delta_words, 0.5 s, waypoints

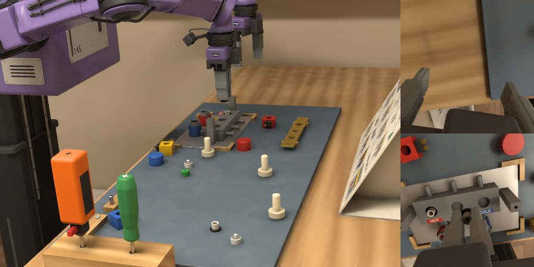R 28 438 1507, 0 100 0, -33 -1 -94, 12. L 108 422 1797, 0 100 0, -62 0 -78, 94. Base. Camera 558, -2 34 94, 100 7 0

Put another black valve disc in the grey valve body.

R left 6 down 43 away 24 tipaway 0 close 12 L right 0 B500500500
